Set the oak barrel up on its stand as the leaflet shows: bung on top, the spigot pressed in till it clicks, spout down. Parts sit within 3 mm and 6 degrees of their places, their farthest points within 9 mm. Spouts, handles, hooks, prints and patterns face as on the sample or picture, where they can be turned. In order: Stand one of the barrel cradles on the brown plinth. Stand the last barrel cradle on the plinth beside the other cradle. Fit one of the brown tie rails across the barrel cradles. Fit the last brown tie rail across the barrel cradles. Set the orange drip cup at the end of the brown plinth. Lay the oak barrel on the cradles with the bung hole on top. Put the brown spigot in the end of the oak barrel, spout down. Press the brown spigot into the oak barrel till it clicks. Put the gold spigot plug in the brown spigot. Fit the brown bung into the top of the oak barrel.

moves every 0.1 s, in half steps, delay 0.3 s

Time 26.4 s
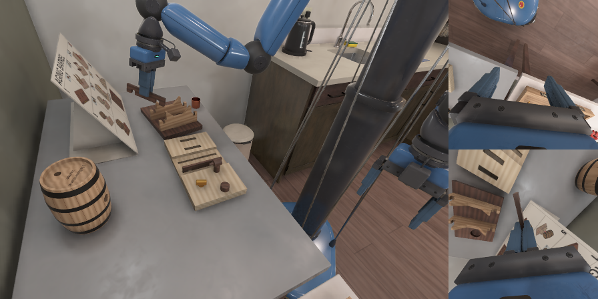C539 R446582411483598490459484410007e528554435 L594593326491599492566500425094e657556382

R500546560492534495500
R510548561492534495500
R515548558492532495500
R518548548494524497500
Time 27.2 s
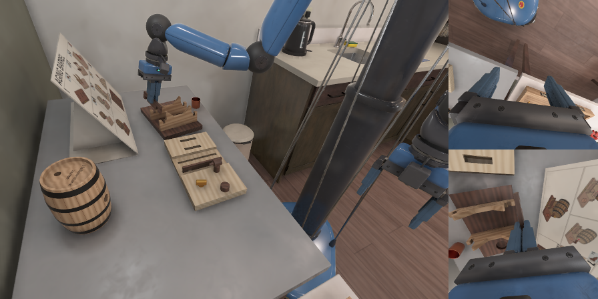C539 R446602434484598487422480440007e534557443 L594593326491599492566500425094e657556382

R504514502
hold
hold
hold
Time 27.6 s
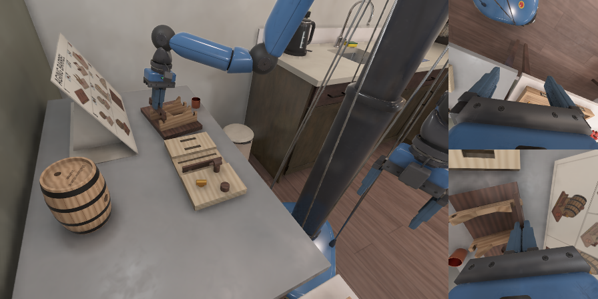C539 R448608436484598487421480442007e537558443 L594593326491599492567500425094e657556382

R502502500
R502506500500500502500
R502510500
R502510500
R502510500
R500510500
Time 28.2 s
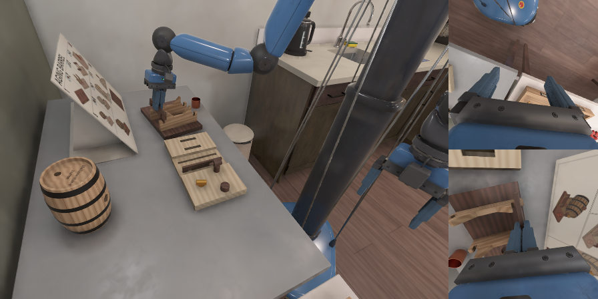C539 R448609436484598487421479442007e538558443 L594593326491599492566500425094e657556382

R500510500
R500510502
R500512500
R502514498502500498500
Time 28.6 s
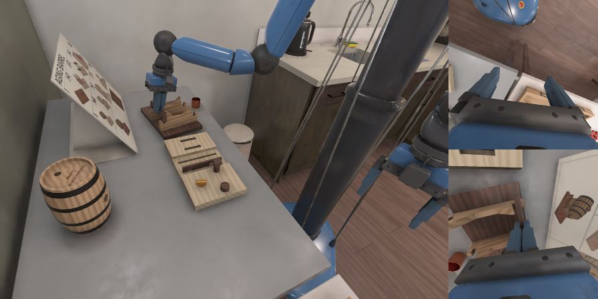C539 R448611436484598487421479442007e538558443 L594593326491599492566500425094e657556382

R502516500505500494500
R500518502505500490500
R502522504507500491500
R504524504507500489500
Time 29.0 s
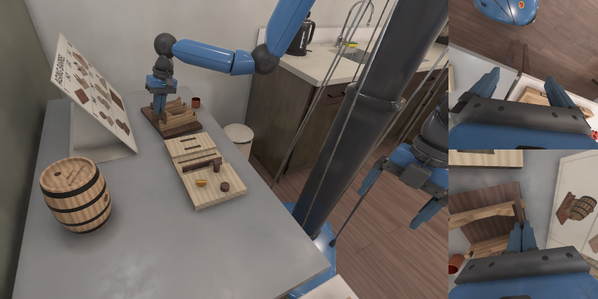C539 R449613436484598488421480442007e537558443 L594593326491599492567500425094e657556382

R501526506507502489500
R501530506507502491500
R499530506507500493500
R497532506507500493500
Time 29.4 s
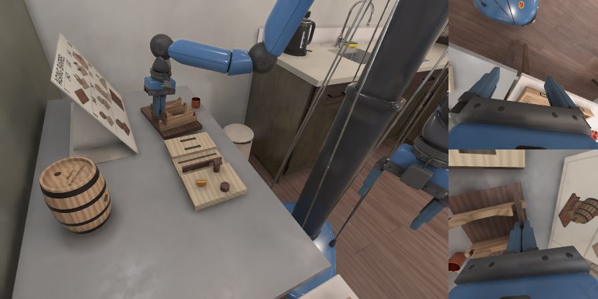C539 R449614435490599491421487441007e534557442 L595593326491599492567500425094e657556382

R497538506507500491500
R497540506507500489500
R500534504509500489500
R500522504507500493500
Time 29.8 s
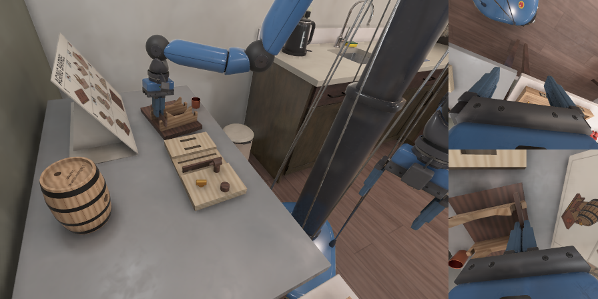C539 R449615435494600495420492441007e530556442 L595593326490599492566501425094e657556382

R502522502
hold
hold
R502510500
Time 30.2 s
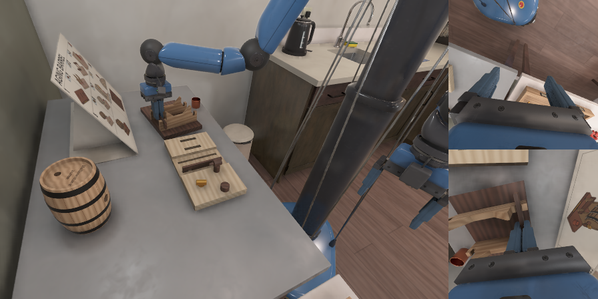C539 R448617436499600499419499441007e528555441 L594593326491599492566500425094e657556382

R502502500500500498520
R502500500
hold
hold
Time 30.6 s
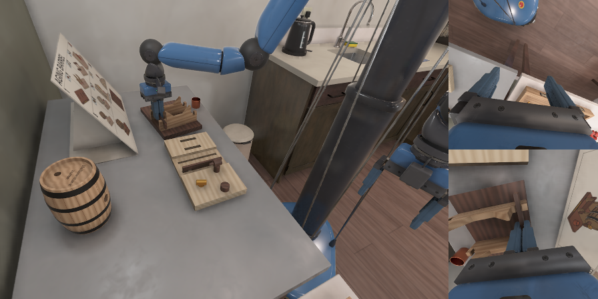C539 R448617436499600499419499441007e528555441 L594593326491599492566500425094e657556382

hold
R500492500
R500484500
R498468500
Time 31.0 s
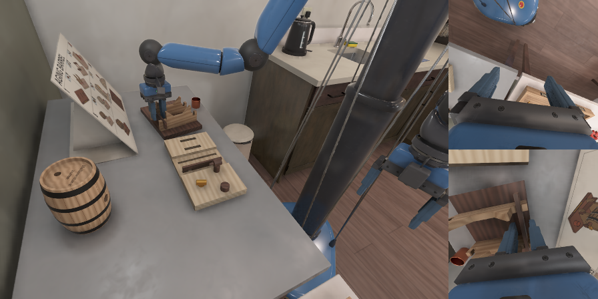C539 R449618436500600499419500441027e528555441 L594593326491599492567500425094e657556382

R500454500
R500442500
R502438498500496500500
R504444496500490500500
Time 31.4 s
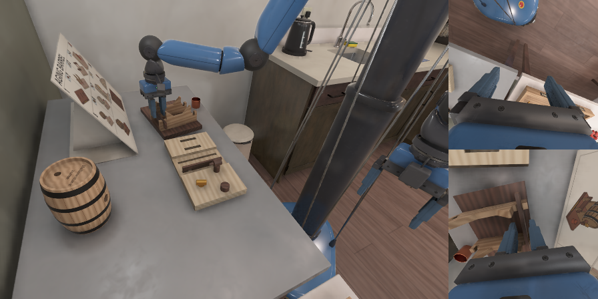C539 R448612436500600499419500441027e528555441 L594593326491599492567500425094e657556382

R507456495502484500495
R511470491502478502500
R513480489502470502500
R515484489502466502500
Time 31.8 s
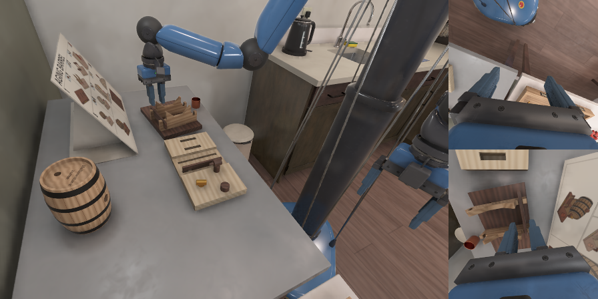C539 R449600435500600499423499437027e528555441 L594593326491599492567500425094e657556382

R515488487504466504500
R516492483504466504500
R516496477502464502500
R521506464502464502500
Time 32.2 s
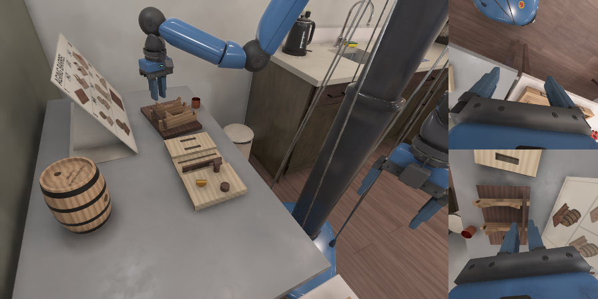C539 R452595433497600501439499421022e531556440 L594593326491599492567500425094e657556382

R527514448502464500500
R534518439500464500500
R538520433500466500500
R542522432500466498500
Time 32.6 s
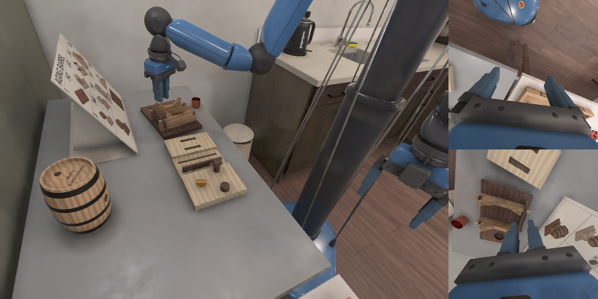C539 R456596426495600502463500407022e536558438 L594593326491599492567500425094e657556382

R544524432500464498500
R548526432500464498500
R554526433498464498500
R558526435498464496500
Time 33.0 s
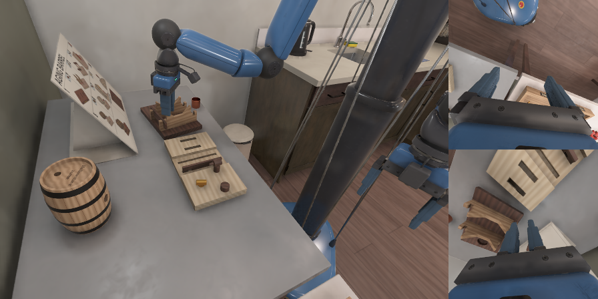C539 R465600412495600501489500401022e542559436 L594593326491599492567500425094e657556382

R562528439500466496500
R566528442500466498500
R567528446498466496500
R559526453498470496500
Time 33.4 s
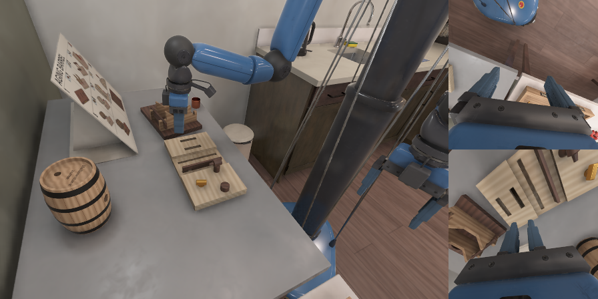C539 R475605399497600500513500401022e547560435 L594593326491599492566500425094e657556382

R547524464498476498500
R532518477500484498500
R519514488500490498500
hold
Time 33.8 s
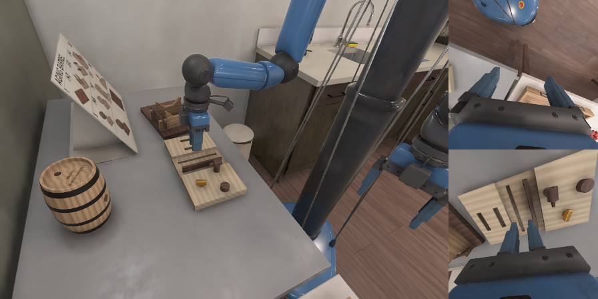C539 R490612386499600500540500408022e554561436 L594593326491599492567500425094e657556382

R502502500
hold
hold
R500504500
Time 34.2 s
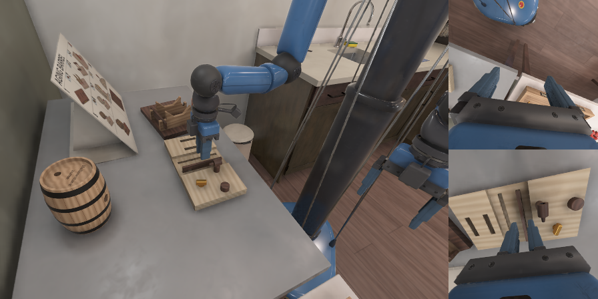C539 R494615383500600500545500411022e555561436 L594593326491599492566500425094e657556382

R500512500
R500524500500502500500
R500534500
R500534500
R500530500
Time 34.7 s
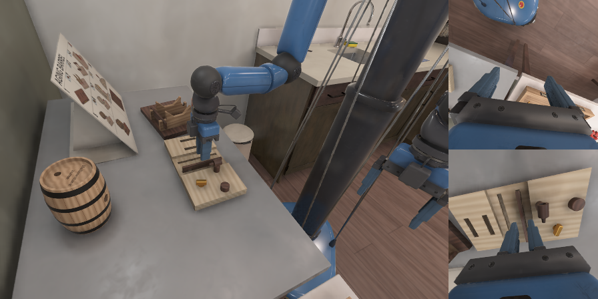C539 R494617383500600499545500411022e555561436 L594593326491599492567500425094e657556382

R500522500
R500512500
R500504500
hold
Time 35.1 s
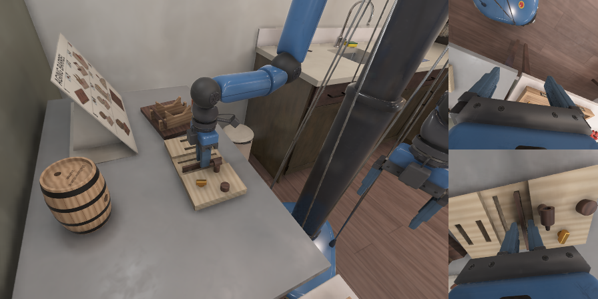C539 R494624383500600500544500410022e555561436 L594593326491599492567500425094e657556382

R500500500500500500479
hold
hold
hold
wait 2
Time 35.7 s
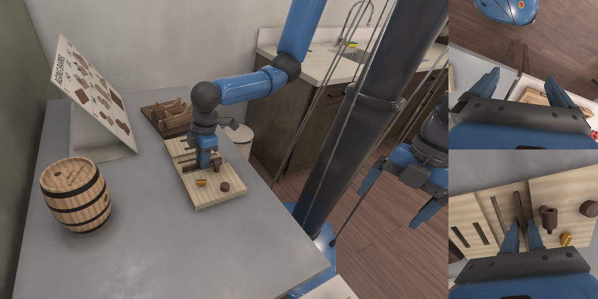C539 R494625383500600499545500410022e554561436 L594593326491599492566500425094e657556382

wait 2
R502494500
R502490500
R500480500
R498472502
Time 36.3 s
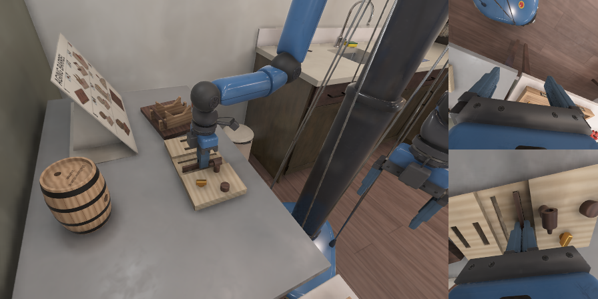C539 R494625383500600499545500410007e555561436 L594593326491599492566500425094e657556382

R495464506498504500500
R491460513498506500500
R481456530500512502500
R472454548500522504500
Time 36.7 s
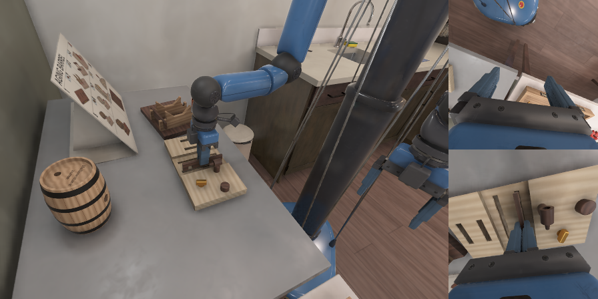C539 R494620384500600499544499410007e555561436 L594593326491599492567500425094e657556382

R464454563497530506500
R461454575495534506500
R464454581495534508500
R469454579497536508500
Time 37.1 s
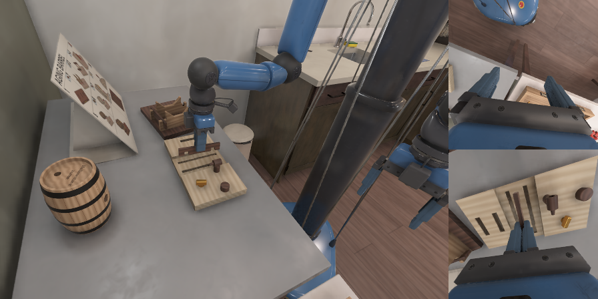C539 R489610392498600498532499405007e556562438 L594593326491599492566500425094e657556382

R475456576497536508500
R479458572497536506500
R484462567497536506500
R489466559495536506500
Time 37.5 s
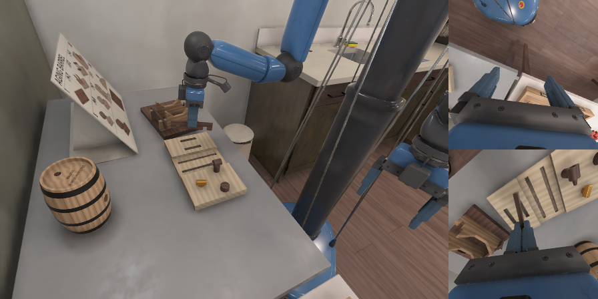C539 R481600409491600495506496400007e558562441 L594593326491599492567500425094e657556382

R491472555496536504500
R491478555496536502500
R491478559496536502500
R488476561496536504500
